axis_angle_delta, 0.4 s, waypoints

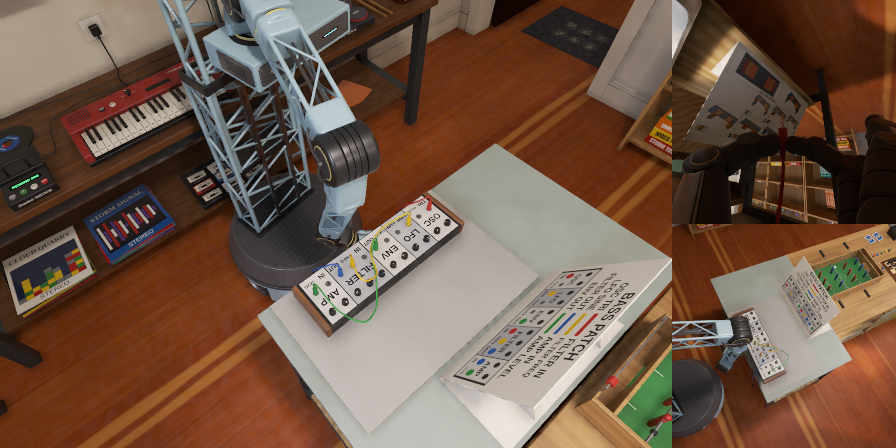R 531 0 511, 53 46 -71, -65 76 1, 5, tips 0 -16 157, 30 110 169, 0 12 159, -30 110 169. Base. Camera 941 -616 1787, -42 39 -82, 74 67 -6

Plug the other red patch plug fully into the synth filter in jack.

position: -2.8 -0.1 3.0; rotation: -0.59 0.59 0.55 2.8; gripper: 0.0; thumb: 0.0 1.6 -1.0; index: 0.0 -1.0 0.6; middle: 0.0 -2.6 -1.8; ring: 0.0 -1.1 0.6
